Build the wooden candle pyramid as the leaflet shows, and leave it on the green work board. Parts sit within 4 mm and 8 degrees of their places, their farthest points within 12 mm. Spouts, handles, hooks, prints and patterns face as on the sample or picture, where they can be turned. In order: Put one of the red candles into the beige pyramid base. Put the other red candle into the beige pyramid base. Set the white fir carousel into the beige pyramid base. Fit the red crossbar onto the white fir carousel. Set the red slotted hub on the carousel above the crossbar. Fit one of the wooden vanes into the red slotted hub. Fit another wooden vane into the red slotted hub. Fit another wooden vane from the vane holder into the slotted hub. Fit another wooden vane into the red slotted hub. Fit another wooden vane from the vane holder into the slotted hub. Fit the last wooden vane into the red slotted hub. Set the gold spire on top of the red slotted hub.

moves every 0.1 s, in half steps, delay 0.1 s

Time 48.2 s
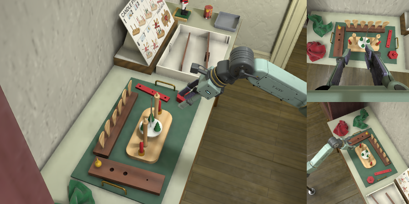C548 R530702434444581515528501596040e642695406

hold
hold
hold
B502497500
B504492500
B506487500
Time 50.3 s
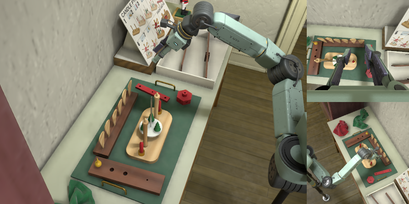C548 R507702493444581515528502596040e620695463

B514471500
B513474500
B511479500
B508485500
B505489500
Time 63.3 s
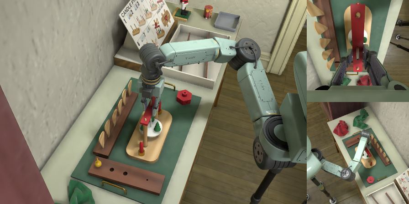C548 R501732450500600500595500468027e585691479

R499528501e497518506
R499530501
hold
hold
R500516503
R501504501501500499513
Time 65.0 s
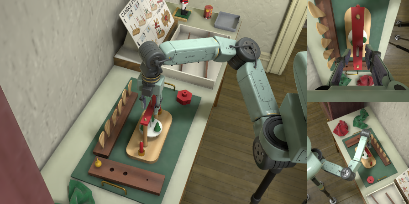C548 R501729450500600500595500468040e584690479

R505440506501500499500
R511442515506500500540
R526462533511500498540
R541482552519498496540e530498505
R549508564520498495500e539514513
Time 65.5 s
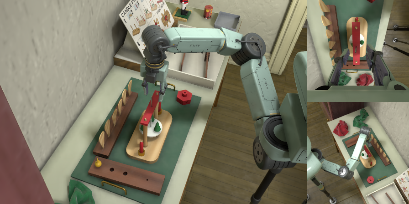C548 R506715456502600507595501468051e586682476

R553526568521498494500e550514513
R556540569521496494500
R551546564520496495500
R550554563517498495500
R550560560517498495500
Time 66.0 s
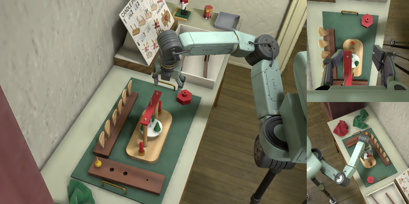C548 R520724474505596526596502471082e600686479

R546562555517496495500
R542562554517496495500
R542566554517498495500
R539568551516498494500
R536572548516498494500
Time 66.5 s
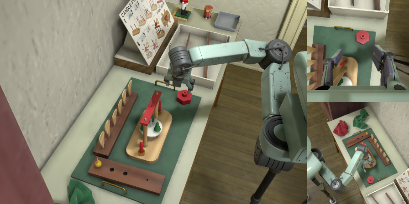C548 R533744490510590542597502475082e616694481

R534574545519496494500
R528566539517496495500
R523558533514498495500
R515540522510498496500
R509524513507498499500
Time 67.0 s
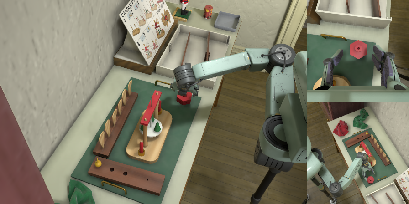C548 R540760500513583554597500477082e621699481

R504510504
R500502500501500499500
R500500500
R500500500
hold
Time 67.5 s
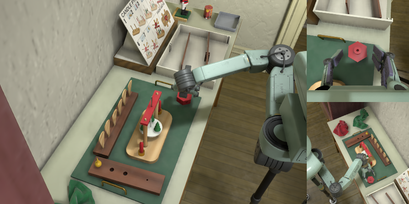C548 R541762501513582556597500478082e621699482

hold
hold
R498512504
R500526508499500501500
R501540513
R504546516
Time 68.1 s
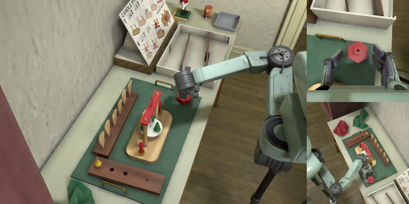C548 R541766502513582555597500478082e621701482

R502538511
R501526507
R501512504
R501504501
hold
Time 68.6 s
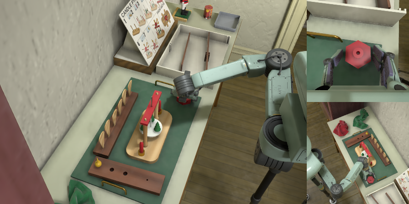C548 R541773505513582556597500478082e621705483

hold
R500500500500500500460
R500500500500500500460
R500500500500500500460
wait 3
R500500500500500500460
R500500500500500500460
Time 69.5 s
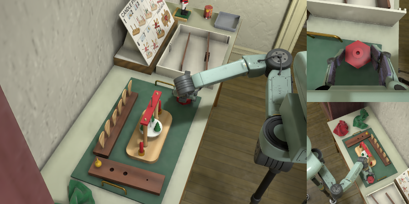C548 R541773505513582556597500478067e621705483

R500500500500500500490
R500500500500500500490
R500500500500500500490
hold
hold
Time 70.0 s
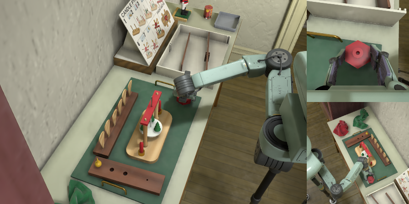C548 R541773505513582556597500478064e621705483

hold
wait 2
R500494500
R500486500
R500474500
R499462499
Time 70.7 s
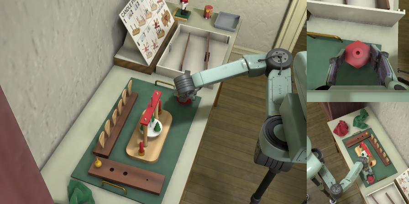C548 R541771505512582555597500478064e622704482

R499446490500494500500
R498434480500486500500
R496426466500476500500e525470485
R492422453500470500500
R491422446500466500500
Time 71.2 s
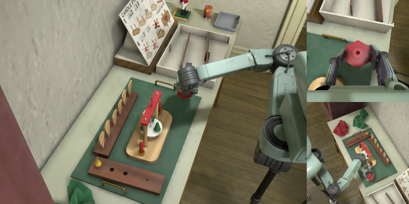C548 R540757500507582557599500488064e625697480

R488426443500466500500
R487430439500466500500
R485432434499466499500
R481436433499466499500
R479436430499466501500
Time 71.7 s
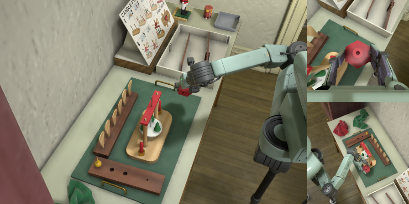C548 R537736484488582556598500520064e631690476

R477440428499466501500
R476444430500464500500
R473450432499466499500
R471454434499466499500
R468458437500464500500
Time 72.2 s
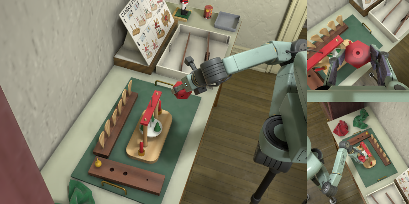C548 R531719463470582548585500553064e627685475

R468464442499466501500
R465470448499466501500
R465478456500466500500
R463484466501466501500
R464488473501468501500
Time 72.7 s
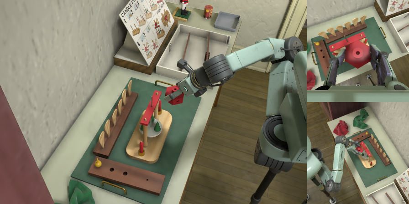C548 R521710448456582536563500578064e618686477

R474494483500476500500
R483498494500486500500
R492500497
hold
hold
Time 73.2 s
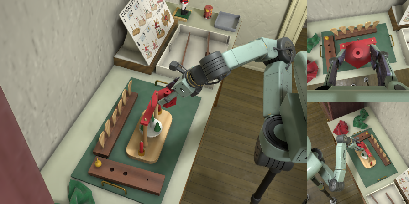C548 R516709445451582529550500586064e615688479

hold
hold
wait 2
R487502509499498501500
R472502517
R459506527
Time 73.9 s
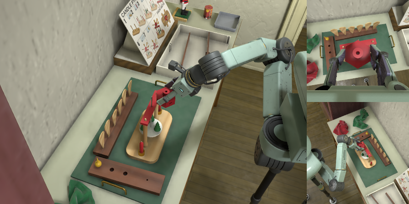C548 R514710447450582528550500587064e615688479

R451506529
R454506527500498500500
R465506521
R481508512
R493508504
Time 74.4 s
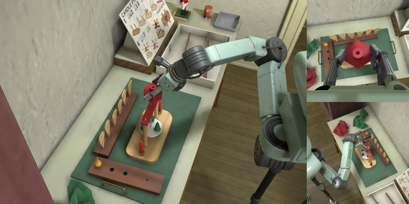C548 R503712454450582528549500587064e608689480

R499510501
R500512500
R500514500
R500516500
R500518500
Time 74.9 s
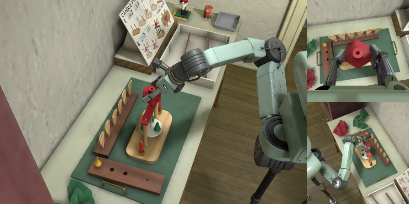C548 R503715454450582528549500587064e608690481

R500524500
R500530500
R499532501
R499526501
R500522500
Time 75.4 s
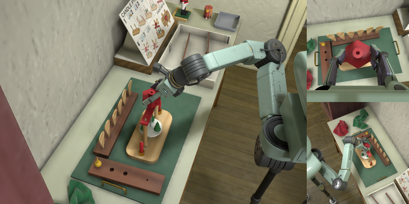C548 R503719454449581528549500587064e609692481

hold
R499522501
hold
hold
R500510500
R500502500499500496517
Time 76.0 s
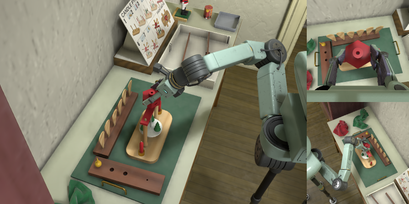C548 R503719454449581528549501587064e609693482

R499500501
hold
hold
hold
hold
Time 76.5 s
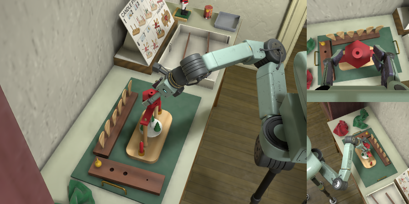C548 R503719454450582528549500587081e608692481

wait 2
R506490497
R513480493
R520464489497502500500
R522452485494504500460
R516452485489508497460
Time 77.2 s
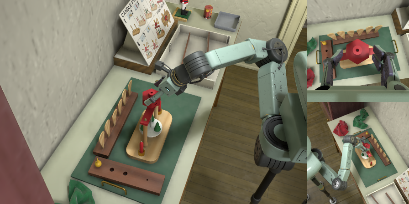C548 R505715452450582527550501587082e610690481

R505460487483514494460
R492468488478520494460
R485474490475522493460e462484494
R479480489475524493461e448498499
R475486491475526493500e442506502
